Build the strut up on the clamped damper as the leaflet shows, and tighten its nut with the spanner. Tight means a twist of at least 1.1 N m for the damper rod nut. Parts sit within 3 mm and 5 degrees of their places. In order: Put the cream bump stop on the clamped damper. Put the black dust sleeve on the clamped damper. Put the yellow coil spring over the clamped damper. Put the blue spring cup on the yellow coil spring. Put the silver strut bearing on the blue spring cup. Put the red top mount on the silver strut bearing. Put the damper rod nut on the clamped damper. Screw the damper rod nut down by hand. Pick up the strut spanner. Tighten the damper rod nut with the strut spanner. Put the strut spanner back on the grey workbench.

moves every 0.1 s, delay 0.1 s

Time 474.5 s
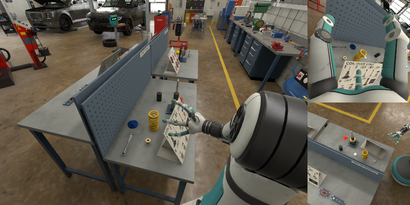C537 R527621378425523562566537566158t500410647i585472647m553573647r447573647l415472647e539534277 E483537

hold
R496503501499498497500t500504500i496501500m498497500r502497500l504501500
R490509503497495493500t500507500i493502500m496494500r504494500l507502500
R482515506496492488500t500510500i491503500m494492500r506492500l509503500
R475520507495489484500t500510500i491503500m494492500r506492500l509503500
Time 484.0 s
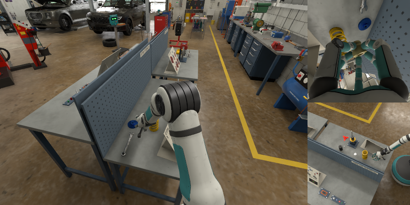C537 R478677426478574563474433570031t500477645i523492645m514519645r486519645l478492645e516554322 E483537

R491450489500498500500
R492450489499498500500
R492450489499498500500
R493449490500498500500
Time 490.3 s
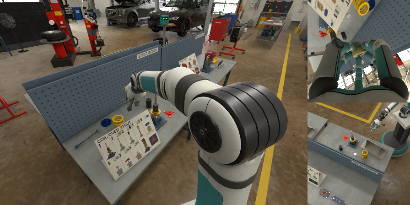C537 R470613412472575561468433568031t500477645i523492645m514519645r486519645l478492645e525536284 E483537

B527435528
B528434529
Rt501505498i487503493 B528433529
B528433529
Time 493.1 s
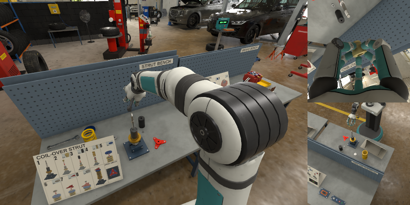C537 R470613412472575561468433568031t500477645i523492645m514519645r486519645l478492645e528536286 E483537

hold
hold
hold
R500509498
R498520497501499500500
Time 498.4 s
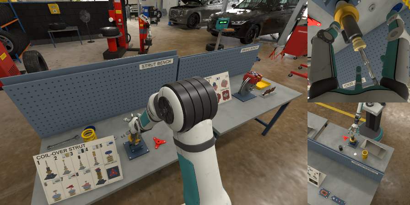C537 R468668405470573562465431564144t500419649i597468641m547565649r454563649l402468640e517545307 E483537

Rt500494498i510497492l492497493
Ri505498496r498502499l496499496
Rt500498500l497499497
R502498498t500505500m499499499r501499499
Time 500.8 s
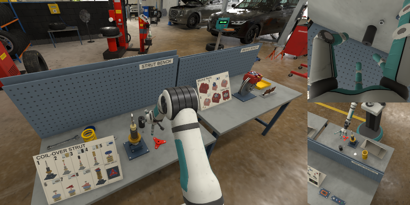C537 R493690446484573566403475505084t500449647i612464630m529540646r471540646l387463629e520566336 E483537

R469530528505482487500
R468530524506483488500
R472524518506486490500
R479516512505489493500l500500499
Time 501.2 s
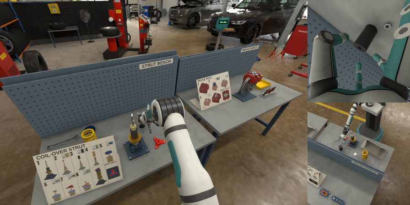C537 R480703458481572567403495478084t500450647i613464629m529541646r470540646l388463630e513584346 E483537

R488508505
Rl499500499
hold
hold
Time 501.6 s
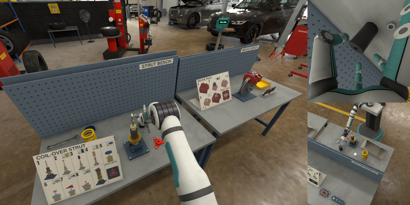C537 R476707460479571568404500471084t500450647i613464629m529541646r470540646l387463629e511590348 E483537

hold
hold
hold
R500499500
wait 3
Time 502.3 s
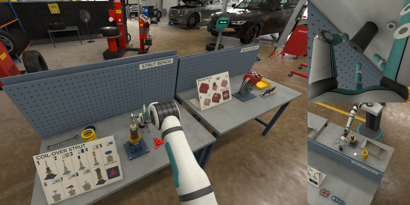C537 R475707460479571568404500471084t500450647i613464629m529541646r470540646l387463629e511591348 E483537

R500503503
R498509508
R497514511500499500500
R497515512
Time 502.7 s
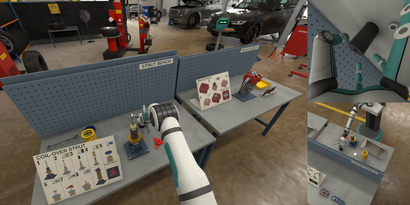C537 R474710463479571567404500470084t500450647i613464629m529541646r470540646l387463629e510594349 E483537

R497512511
R498509509
R499504504
R501500501
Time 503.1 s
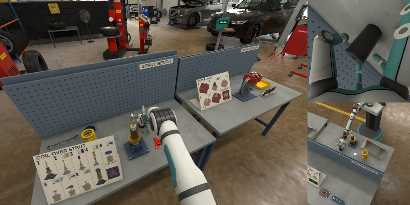C537 R473715468479571567405500470084t500450647i613464629m529541646r470540646l387463629e510603352 E483537

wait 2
Rt500502500m499499500r501499500
Rt500505500m497496500r503496500
Rt500508500m495493500r505493500
Rt500510500m494491500r506492500
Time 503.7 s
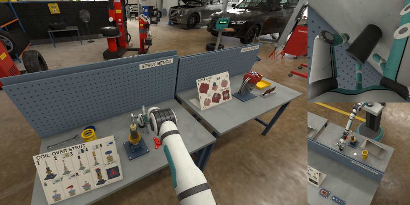C537 R473715468479571567405500470081t500452647i613464629m528540646r471539646l387463629e510603352 E483537

Rt500511500m493491500r507491500
Rt500511500m493490500r507491500
Rt500511500m493490500r507491500
Rt500503499m499499499r501499499
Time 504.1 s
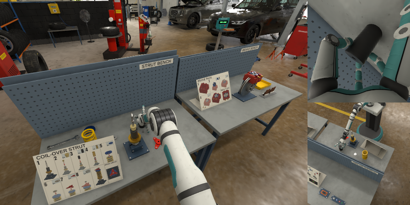C537 R473715468479571567405500470058t500464647i613464629m522530647r478530647l387463629e510603352 E483537

Rt500508496i496501503m497495497r503495497l504501504
Rt500513493i494501505m494492495r506491495l506502505
Rt500514494i494502505m494490496l506502505
Rt500514495i494502505m493489496r507490496l506502505
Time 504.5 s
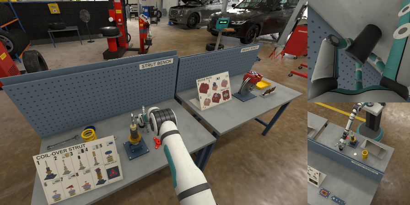C537 R473715468479571567405500470056t500465646i608465633m521530646r479530646l392465634e510603352 E483537

Ri494502505l506502505
Ri494502504l506502505
Ri494502504l506502504
R501498499i493502504l506502504
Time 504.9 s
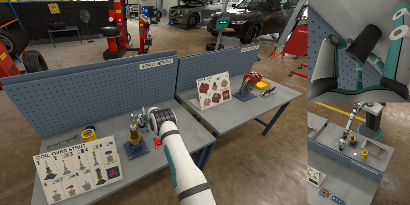C537 R473715468479571567405500470055t500465646i601467638m521529646r479530646l398467638e510603352 E483537

R500490499i493502504l505502503
R501480499i493502504l506502503
R504468497500501500500i494502503r506490497
R509459494i495502503l505501502
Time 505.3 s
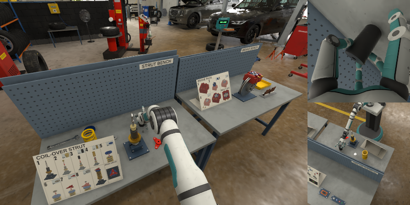C537 R473710467479571567405500470055t500465646i594470643m521529646r479530646l405469642e510600351 E483537

R512452490500501500500l505501502
R512450487500501500500
R511450486
R510450485499501500500
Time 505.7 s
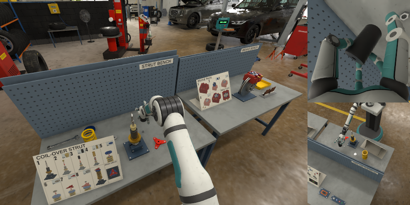C537 R478689463480570568404500472055t500465646i590471645m521529646r479530646l410470644e513583345 E483537

R509450483
R507450482
R505450481
R503450480
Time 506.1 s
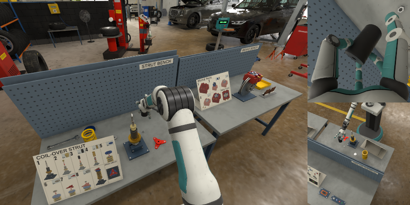C537 R481667456481571568404500473055t500465646i590471645m521529646r479530646l411471645e516566334 E483537

R500451479499499500500
R498452478499498500500
R496453476500498500500
R494454474500498500500
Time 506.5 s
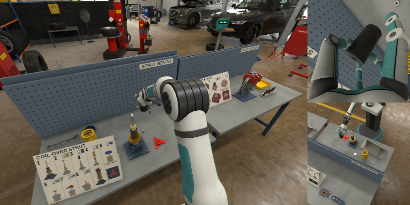C537 R481646447480571567404500471055t500465646i590471645m521529646r479530646l411471645e520552321 E483537

R491456471499497500500m494489496r505489496
R489459468499496500500
R486463465500495500500
R483469462500495500500
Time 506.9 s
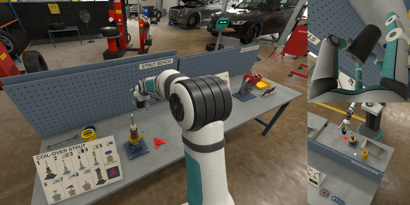C537 R476628434476571566406500466055t500465647i590471645m521529646r479529646l411471645e523543306 E483537

R481479458499494500500
R481488457499494500500
R484496464499495500500
R489501474499496500500
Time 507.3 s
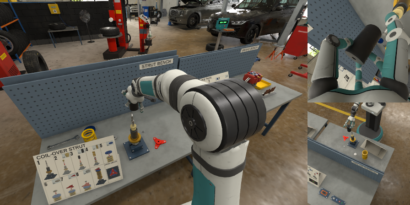C537 R468620416471572564409500459055t500465647i590471645m521529646r479529646l411471645e526537291 E483537

R495502486500497500500
hold
hold
hold
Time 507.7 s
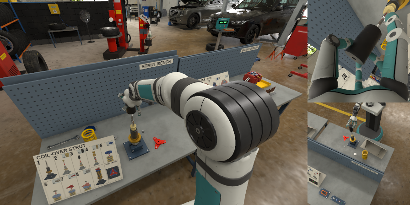C537 R465620411469572563410500456055t500465647i590471645m521529646r479529646l411471645e527536287 E483537

hold
hold
R502499499
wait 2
R502511498499500500500
R502524498
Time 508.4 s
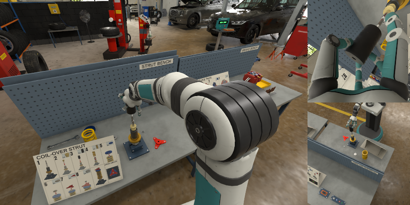C537 R465621411469572562410500456055t500465647i590471645m521529646r479529646l411471645e527536287 E483537

R501532499
R501535499500500500500
R501537499
R502535499
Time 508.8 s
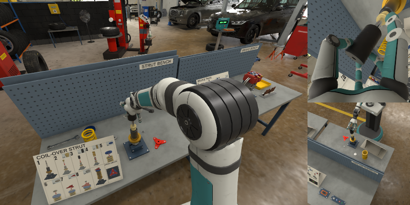C537 R465636410470573562410500456055t500465647i590471645m521529646r479529646l411471645e524538292 E483537

R502528499
R502520499500500500500
R502517499
R501517499
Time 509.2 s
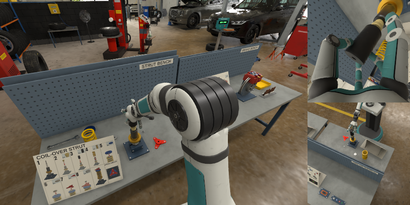C537 R465648410470573562410500456055t500465647i590471645m521529646r479529646l411471645e521540299 E483537

R501521499
R502524499
R502522499
R501517499m495489496r505490497
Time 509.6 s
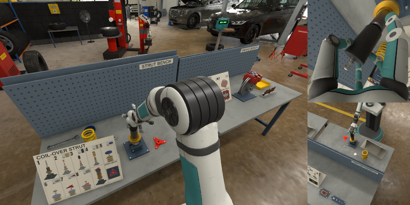C537 R465658410470573561410500456055t500465647i590471645m521529646r479529646l411471645e518543304 E483537

R502512499
R502509499
hold
hold
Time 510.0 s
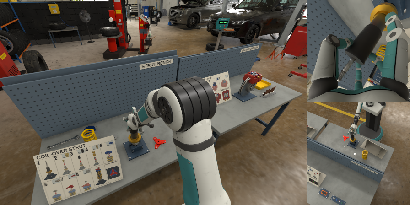C537 R465664410470573561410500456055t500465647i590471645m521529646r478529646l411471645e517545308 E483537

hold
Rt500511496m497491497r504492497
Rt500504499m499497499r501497499
R501498499t500499500m500501500r500501500
R501497499
R501496500t500499500m501501500r499500500
R501494500r499500500
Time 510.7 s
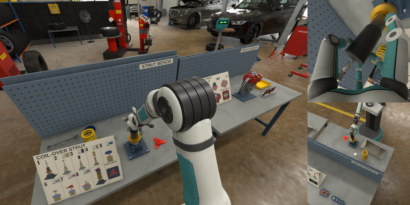C537 R465664410470573561410500456059t500463647i590471645m521530647r478531647l411471645e516545308 E483537

R502492499t500497500m502502500r498502500
R502491499t500493499i508497496m504505500r496505500l492498496
Ri513496492m503504500l485495491
Rt500497500i517494488r498503500l484495490
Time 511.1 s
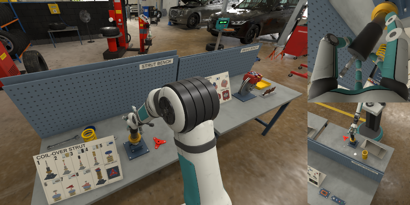C537 R465661410470573561410500456064t500459647i591471644m523533647r476532647l409470644e517544306 E483537

R501499500m501501500l486496490
Ri510497493l490497492
R501498499t500498500m501502500r499501500l494498495
R503495495t500495500i504499496m503504500r497504500l496499497
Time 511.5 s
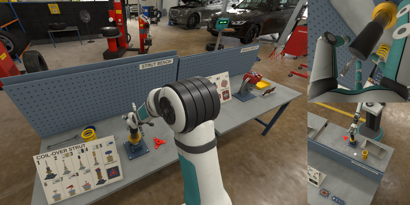C537 R465661410470573561410500456071t500456647i608465633m525535647r474535647l392465633e517544306 E483537

R505491491t500492500i502499498m505507500r495507500
R508486486t500490500i502499498m507508500r494509500
R510481482t500489500i504499496m507509500r493510500
R510479480499501500500t500492500i502499498m505507500
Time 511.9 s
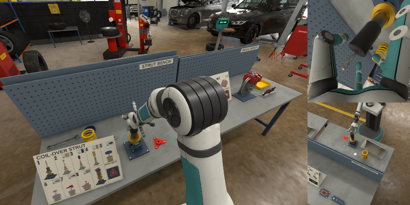C537 R467657407470573562410500456086t500448647i611464631m530541647r470541647l388464629e520541301 E483537

R509480481497501500500t500495500
R505484485496501501500
R502489489497501501500m501501500
R501494494498501500500
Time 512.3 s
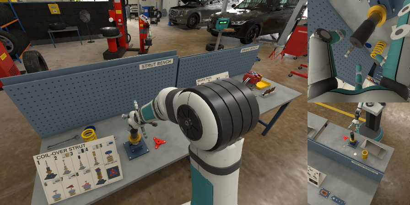C537 R470649399470575560410498457103t500440647i612463630m535548647r465548647l388464630e524537292 E483537

R501497498
hold
hold
hold
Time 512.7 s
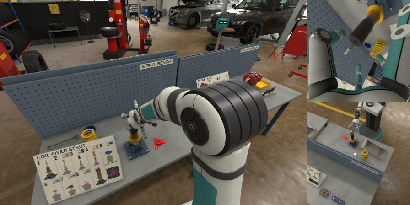C537 R470648398471576559409498458103t500440647i613463629m535548647r465548647l388464630e525537290 E483537

R501494499e500495500
R501486499e500487500
R502479499e500481499
R502475499e501479498
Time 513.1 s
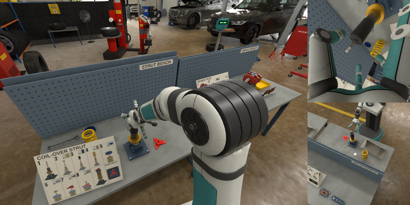C537 R470647398471576559409498458103t500440647i613463629m535548647r465548647l388464630e525537290 E483537

R502475499e501479498
R501476500e501479499
R501478500e500480500
R501481499e499480501
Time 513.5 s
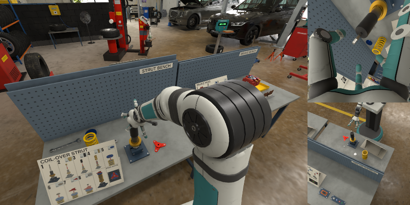C537 R470646398471576558409498458103t500440647i613463629m535548647r465548647l388464630e526537289 E483537

R502488499e498482504
hold
hold
R501499499
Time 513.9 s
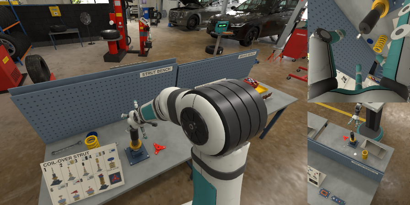C537 R470648398471576558409498458103t500440647i613463629m535548647r465548647l388464630e525537290 E483537

hold
hold
B501501500
B505505500
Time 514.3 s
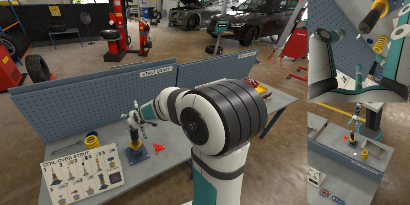C537 R470648398471576559409498458103t500440647i613463629m535548647r465548647l388464630e525537290 E483537

B511512500
B518520500
R498500501500500500500 B525527500
B531532500
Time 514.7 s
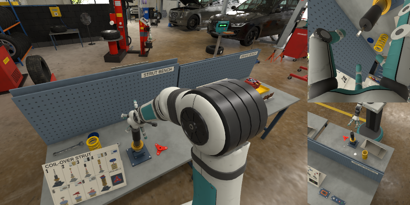C537 R470648398470575559409497458103t500440647i613463629m535548647r465548647l388464630e522537291 E483537

B535537500
B539542500
B542545500
B544547500
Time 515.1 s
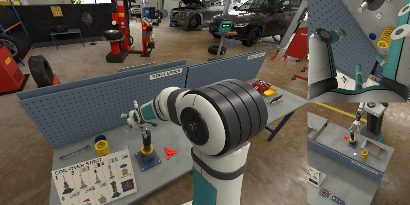C537 R470648398470575559409497458103t500440647i613463629m535548647r465548647l388464630e524537290 E483537

B545549499
B546549499
B545548500
B543547500
